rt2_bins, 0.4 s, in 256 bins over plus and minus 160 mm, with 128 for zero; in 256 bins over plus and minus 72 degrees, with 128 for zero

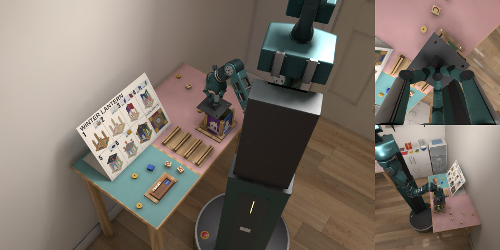R 257 281 187, 0 0 -100, -16 -99 0, 15, tips 0 -15 152, 13 8 152, -15 9 152. Base. Camera -913 44 1469, 60 19 -78, 31 -95 1

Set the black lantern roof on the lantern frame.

0 128 108 124 128 128 129 255 128 128 128 128 128 128 128 128 128 128 128 128
